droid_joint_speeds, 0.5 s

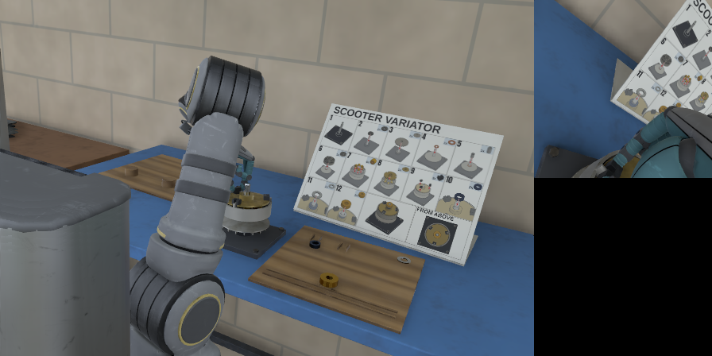R joints 15 17 53 99 -54 64 87, 492 158 104, 1 -1 -100, 88 -48 1, 4, tips 13 28 104, 13 51 105, 6 38 52. Torso joints 444. Base. Camera -340 -296 456, 86 40 -32, 45 -89 9

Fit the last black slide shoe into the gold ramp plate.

[0.01, -0.02, 0.01, -0.03, 0.03, 0.03, -0.04, 1.00, 0.000, 0.000, 0.000, 0.000, 0.000, 0.000, 0.000, 0.000, 0.000, 0.000, 0.000, 0.000, 0.000]
